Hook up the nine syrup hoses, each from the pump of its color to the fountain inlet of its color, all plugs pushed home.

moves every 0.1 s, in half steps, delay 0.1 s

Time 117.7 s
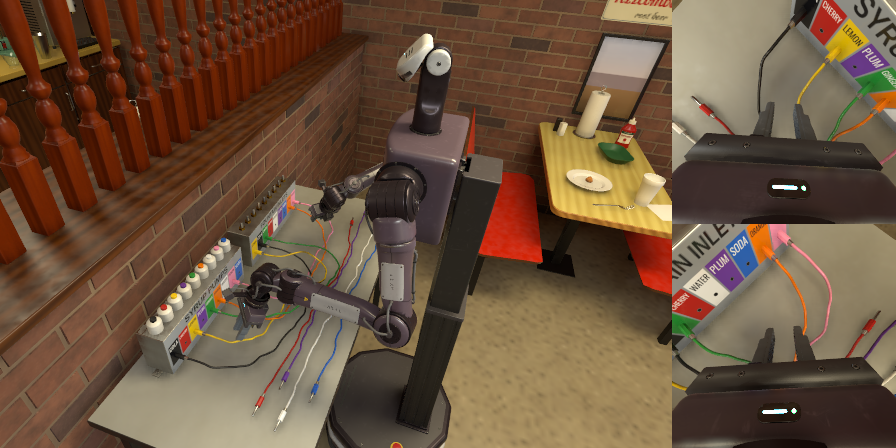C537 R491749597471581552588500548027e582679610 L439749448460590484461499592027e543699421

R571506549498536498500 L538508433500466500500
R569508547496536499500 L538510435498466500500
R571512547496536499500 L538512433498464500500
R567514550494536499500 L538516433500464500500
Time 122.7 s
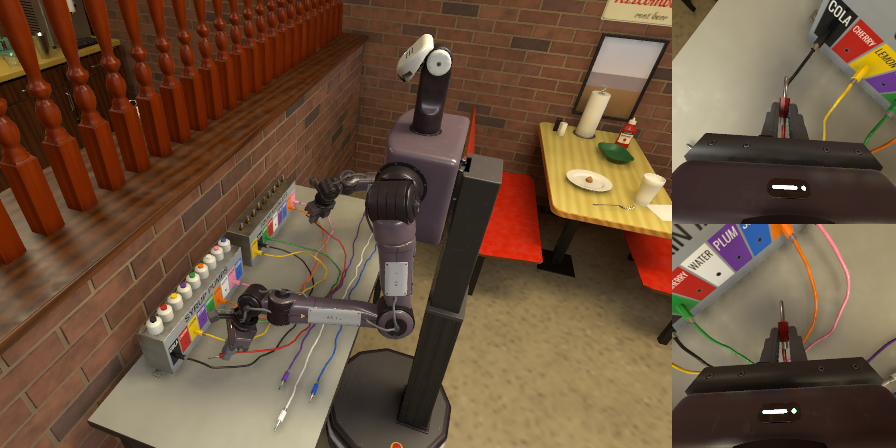C537 R484752594472591532575500566013e587694589 L430752434459591489474500597013e543702431

R437516460498466500500e445506501 L459520531500536500500
R437520464498468500500e443502501 L460522527500536500500
R445526473500468500500e448500505 L465526522502536502500
R450528480500466502500 L471526519502536502500e454496493
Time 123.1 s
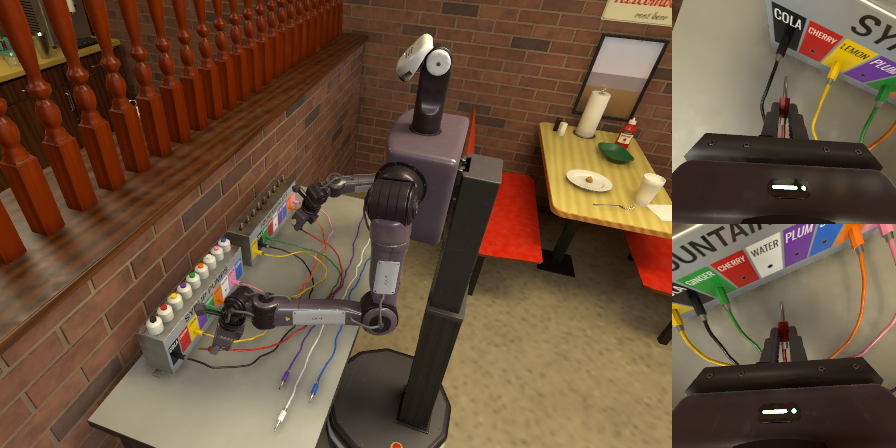C537 R470755586465591524556500583013e575695590 L421756441458591501502500600013e533703434

R464526490498466502500 L478522514500536500500e458494489
R479520497498470500500 L485516507500532500500
R492510501500482500500 L494508503500520500500
hold
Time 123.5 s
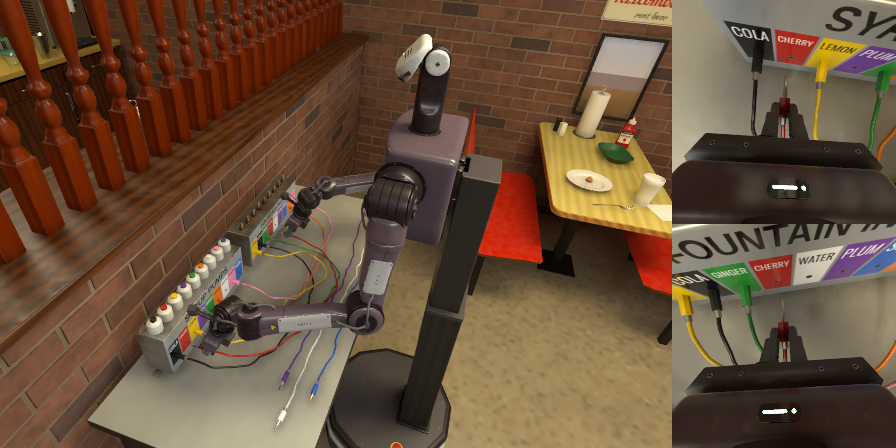C537 R461761583460591514534500594013e568694592 L415762445459591512529500596013e525702433

R502498502
hold
hold
hold
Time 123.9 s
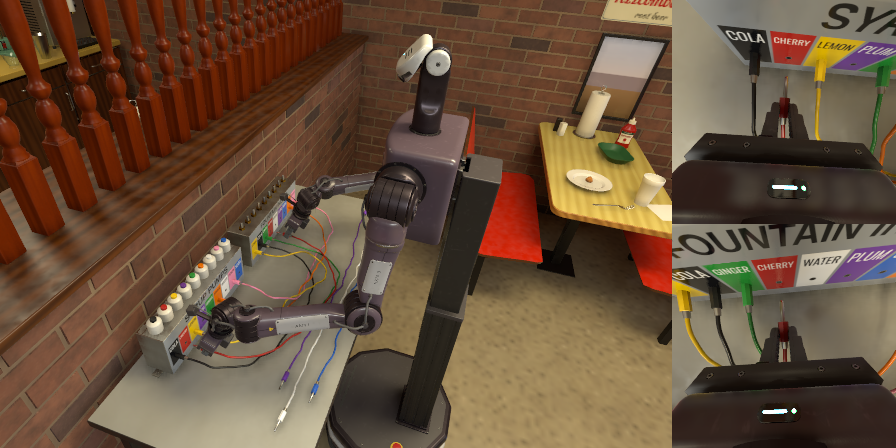C537 R460762583460591514532500595013e568694592 L415762445460591513531500595013e524702433

R483498505 L487496506
R467496509 L473494510
R469496509 L471494511
R479498508500498500500 L477498508
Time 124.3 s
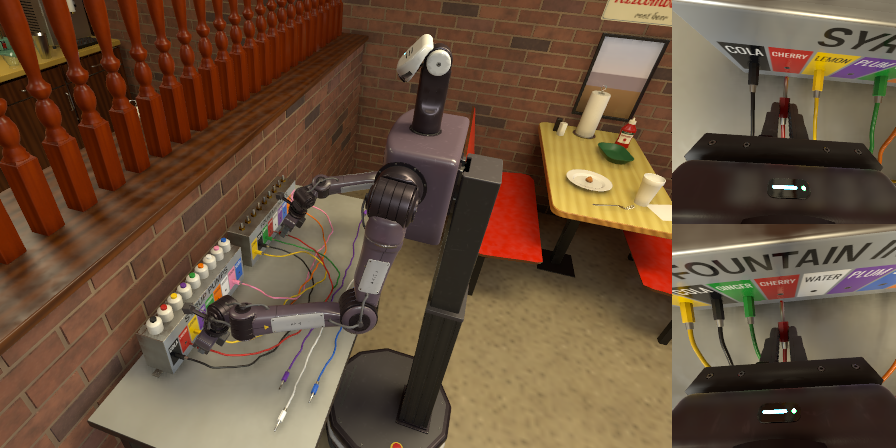C537 R456762585460591514532500595013e564694591 L411761446460591513531500595013e521702433

R483498507 L483498505
R481498507500500502500 L483496505500500502500
R477498508501500504500 L477496508501500504500
R467494511501500506500 L469494511501500506500
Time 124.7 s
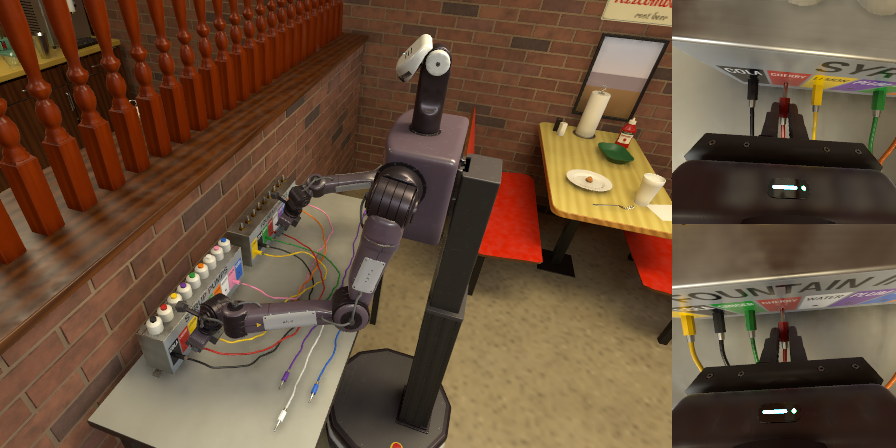C537 R452762586460591514531499595013e560694590 L406762448460591513531500595013e516701434

R458492515501500508500 L463492512
R460494513 L460492513501500508500
R462492512 L465492512
R462492512500502510500
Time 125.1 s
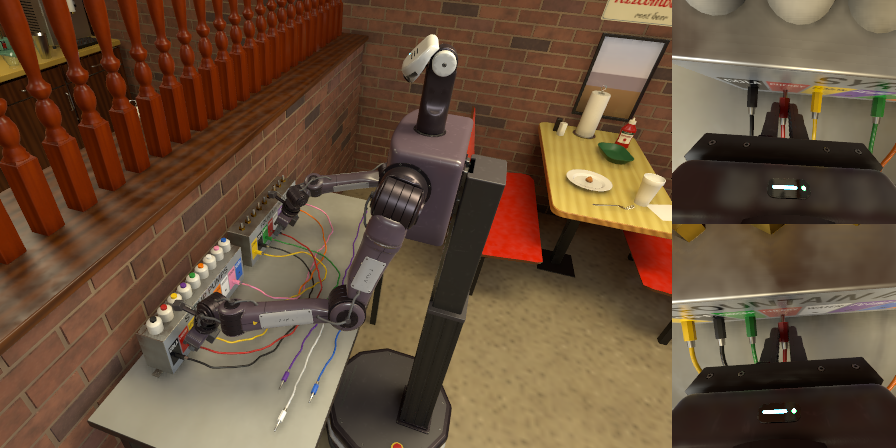C537 R450762587460591514530499595013e556693589 L404762448459590513531500595013e512699434

L465490512503500508500
R462492512
R460492513 L463490512
L462490512
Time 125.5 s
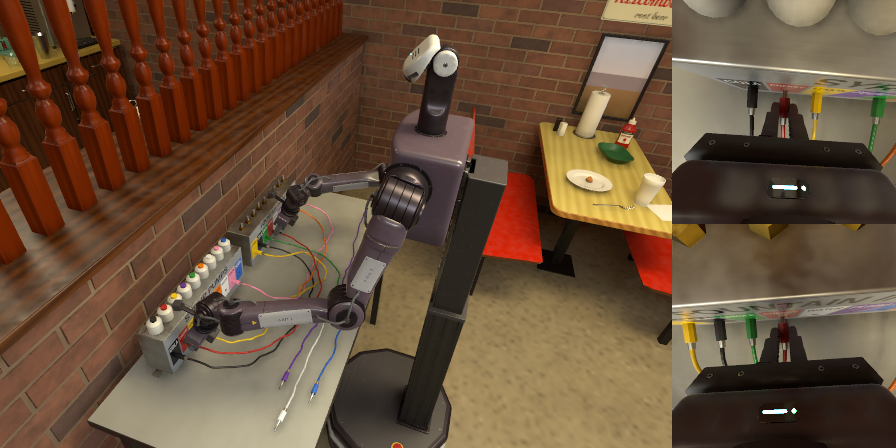C537 R449762587460591514531499595013e555693589 L404762448460591513532500595013e511699434

R462492512
R462492512 L460490513504500512500
R462492512
R462492512502502510500 L460490513
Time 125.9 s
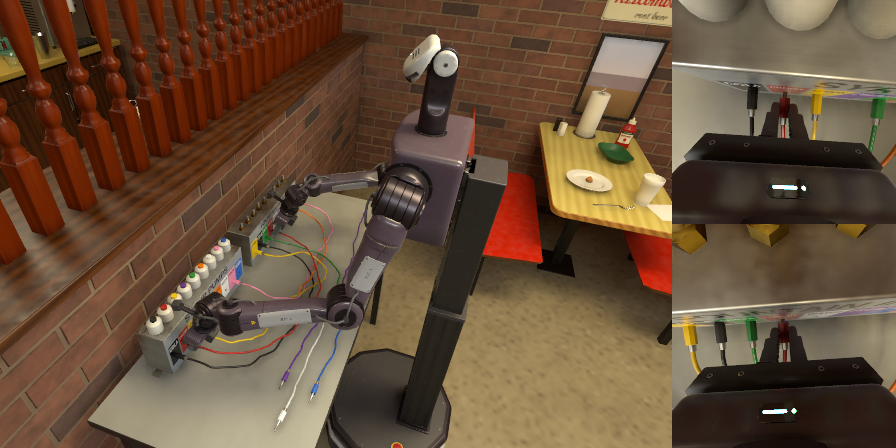C537 R448762587460591513531499595013e554693589 L403762449460591513532500595013e510699434

R462492512 L462490514
hold
R463492512 L463488512
R463490512
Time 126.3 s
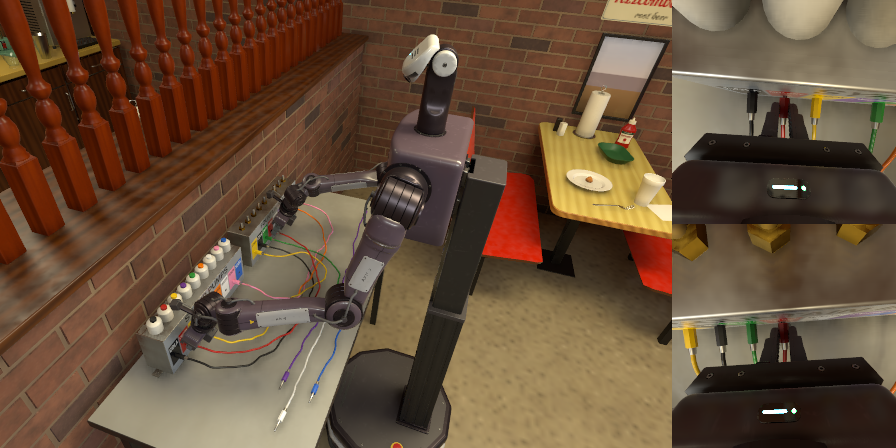C537 R447762587460590514531499595013e554693589 L402762449460591513532500595013e510699435

R463490512 L463488512504500512500
R462490512 L464488514
L464488514
R462490512502500512500 L462488514
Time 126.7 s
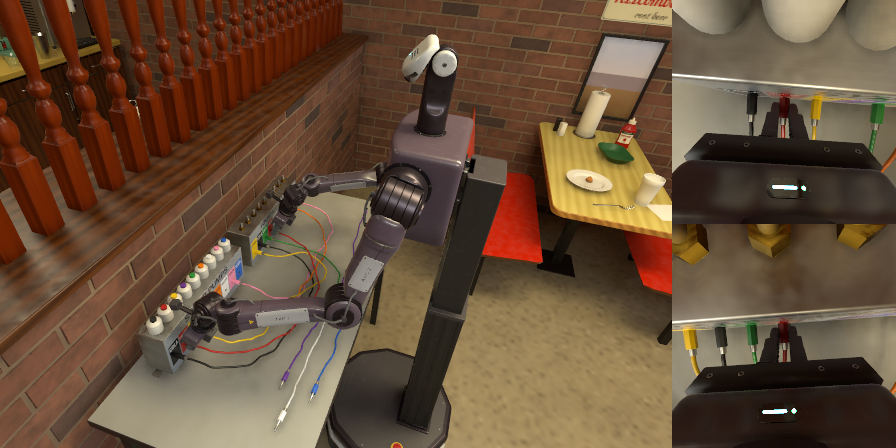C537 R447762587460591514531499595013e553693589 L402762449460590513532500595013e509699435

hold
R460490513 L462488514
hold
R458490513 L462488514
